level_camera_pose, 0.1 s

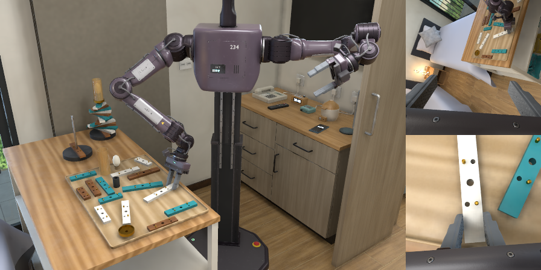R -144 930 1518, -29 91 -31, -73 0 68, 29. L 396 414 1362, -86 50 -10, 39 77 51, 110. Base. Camera 951, 0 41 91, 100 0 0
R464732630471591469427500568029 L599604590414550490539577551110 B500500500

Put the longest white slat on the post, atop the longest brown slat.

R464732630471591469427500568000
